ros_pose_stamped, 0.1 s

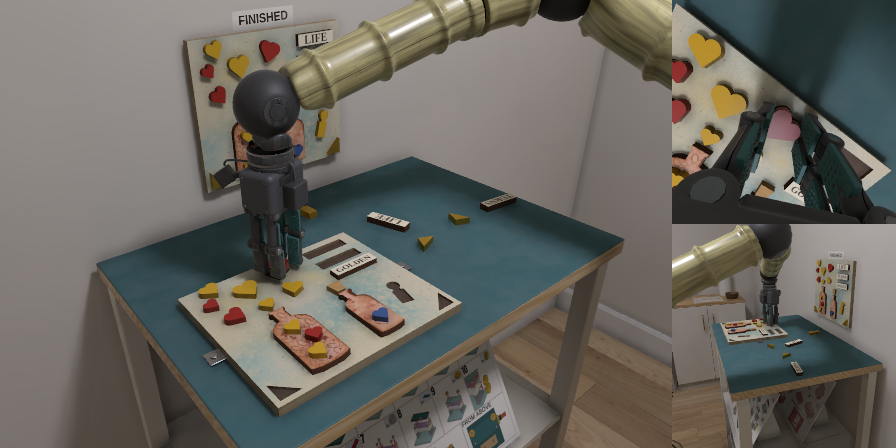R 722 147 41, -1 1 -100, 24 -97 -1, 31. Base. Camera 157 582 477, 63 -62 -47, -71 -70 -2
pose: {position: {x: 0.7222, y: 0.1467, z: 0.0414}, orientation: {x: -0.993, y: -0.121, z: 0.002, w: 0.004}}
gripper: {position: 0.0314}
base: {forward: 0.0000, left: 0.0000, turn_left: 0.000}

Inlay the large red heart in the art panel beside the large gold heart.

pose: {position: {x: 0.7215, y: 0.1471, z: 0.0352}, orientation: {x: -0.993, y: -0.121, z: 0.002, w: 0.004}}
gripper: {position: 0.0250}
